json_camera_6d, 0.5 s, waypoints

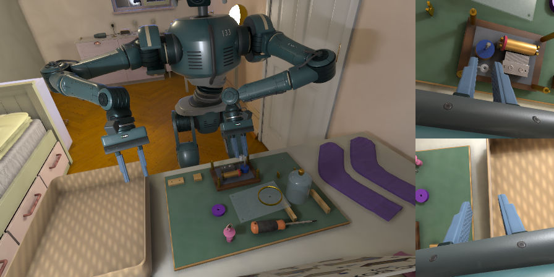R -193 97 620, 25 97 8, -92 26 -28, 39. L 121 55 836, 17 98 4, -97 18 -16, 21. Base. Camera 590, -7 -84 -55
{"right": {"position": [-0.193, 0.097, 0.620], "rotation": [0.294, 0.004, -0.956, -0.924, 0.258, -0.283], "gripper": 0.039}, "left": {"position": [0.121, 0.055, 0.836], "rotation": [0.164, 0.009, -0.986, -0.971, 0.179, -0.159], "gripper": 0.021}, "base": [0.000, 0.000, 0.000]}

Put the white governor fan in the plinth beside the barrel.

{"right": {"position": [-0.192, 0.097, 0.620], "rotation": [0.296, 0.003, -0.955, -0.923, 0.258, -0.285], "gripper": 0.039}, "left": {"position": [0.121, 0.060, 0.840], "rotation": [0.165, 0.010, -0.986, -0.971, 0.179, -0.161], "gripper": 0.017}, "base": [0.000, 0.000, 0.000]}
